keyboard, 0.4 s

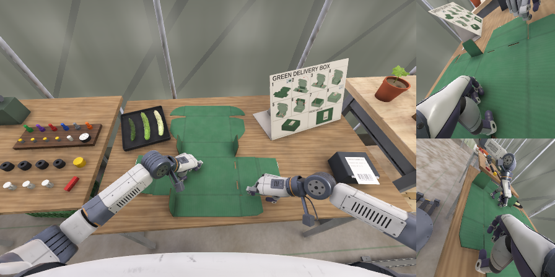R 192 665 233, -13 99 5, -94 -14 30, 25, tips 17 19 107, 16 75 107, 6 44 74, -10 40 66, -21 39 60. L -74 692 340, 2 100 2, -77 3 -64, 25, tips 18 -19 106, 16 -74 108, 6 -44 74, -10 -40 66, -22 -39 60. Base. Head 0 53. Camera 1491, 0 79 61, 100 0 0

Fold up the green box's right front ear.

R> a8 f24 L> x2 thumb 0 -1 0
